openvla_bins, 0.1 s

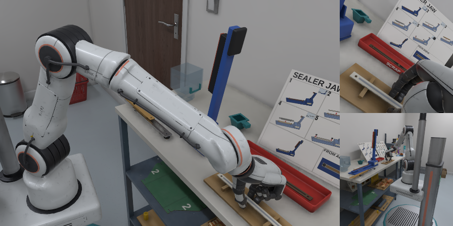R 224 244 837, 3 85 53, 83 -31 46, 21, tips 21 45 177, 34 87 178, 9 87 178, -14 57 94, -31 55 85. Base. Camera 670, 1 -86 -52

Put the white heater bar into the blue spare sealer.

128 128 128 128 128 128 33 128 128 128 128 129 128 128 129 128 128 128 128 128 128 128 128 128 128
